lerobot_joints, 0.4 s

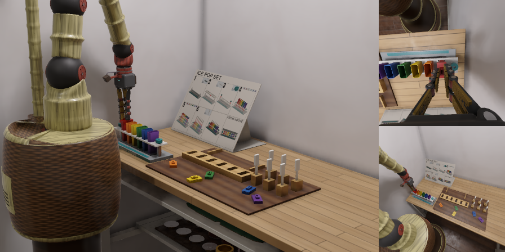R joints -48 11 33 106 -2 30 38, 353 351 130, 1 -1 -100, -20 98 -1, 11. Torso joints 265. Base. Camera -406 -1923 767, 40 87 -28, 91 -42 0
{"j1.pos": -47.8, "j2.pos": 11.3, "j3.pos": 33.1, "j4.pos": 105.6, "j5.pos": -1.6, "j6.pos": 29.7, "j7.pos": 37.6, "grip.pos": 8, "t1.pos": 264.7, "forward.pos": 0.0, "left.pos": 0.0, "turn_left.pos": 0.0}

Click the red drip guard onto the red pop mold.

{"j1.pos": -47.8, "j2.pos": 12.3, "j3.pos": 33.8, "j4.pos": 105.3, "j5.pos": -1.4, "j6.pos": 28.5, "j7.pos": 37.4, "grip.pos": 5, "t1.pos": 264.0, "forward.pos": 0.0, "left.pos": 0.0, "turn_left.pos": 0.0}
